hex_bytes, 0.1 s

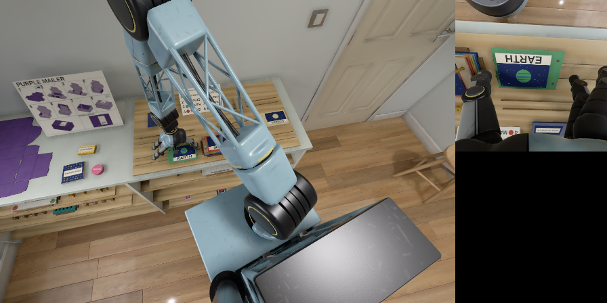R -247 882 501, 0 100 1, -98 0 -20, 152, tips 0 -93 176, 30 124 157, 0 91 178, -30 125 157. Camera 940, 0 87 49, 100 0 0

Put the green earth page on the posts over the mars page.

7FA81A819800800800000800800800800800800800800800800800800
